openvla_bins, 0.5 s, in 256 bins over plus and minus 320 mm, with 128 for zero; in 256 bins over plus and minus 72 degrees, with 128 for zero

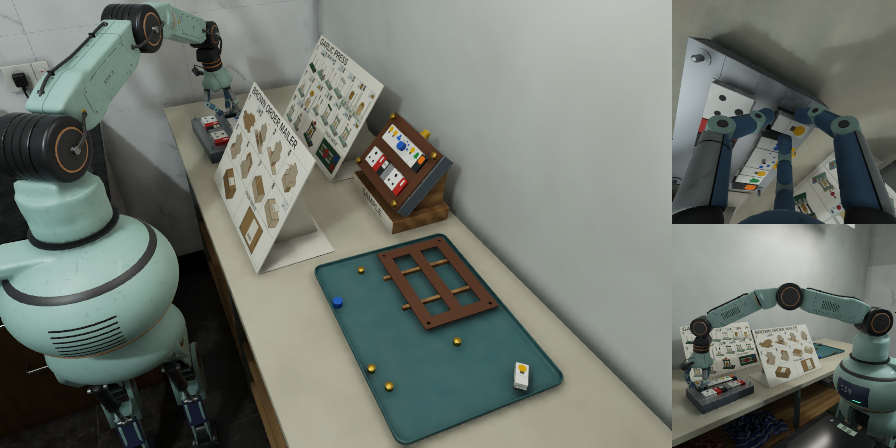R -359 -374 1584, 10 69 72, 89 -38 25, 29, tips 0 -21 146, 19 12 146, -20 13 146. Base. Camera 792, 0 -77 -64

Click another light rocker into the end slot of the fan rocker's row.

128 123 124 128 129 129 66 128 127 128 128 128 128 128 128 128 128 128 128
